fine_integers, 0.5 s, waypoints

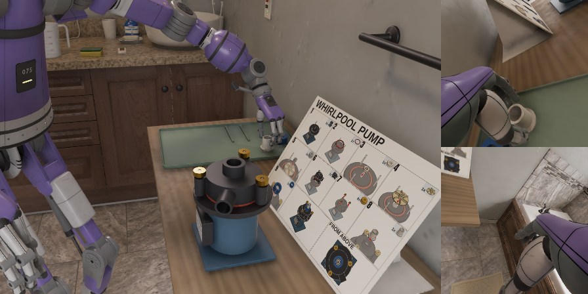R 392 -344 222, 0 0 -100, 100 0 0, 96, tips 15 -12 123, 21 106 124, 4 106 125, -13 107 122. L 449 524 47, 0 0 -100, -87 50 0, 46, tips 15 -16 124, 24 -77 125, 6 -78 125, -10 -41 65. Base. Camera 828 -572 596, -40 80 -45, 89 45 1
39168,-34445,22201,22213,22210,0,9600,1495,-1203,12307,2109,10564,12424,396,10632,12533,-1253,10668,12163,44851,52365,4678,-15747,27171,-44,4637,1525,-1608,12445,2391,-7736,12510,640,-7753,12501,-957,-4066,6550,0,0,0

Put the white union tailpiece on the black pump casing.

39141,-34446,22170,22211,22218,5,9600,1492,-1200,12307,2112,10562,12425,393,10631,12533,-1256,10666,12164,44857,52332,4689,-15740,27172,-41,3133,1530,-2749,12303,2392,-6976,12513,640,-7041,12461,-955,-4027,6524,-3,9,0
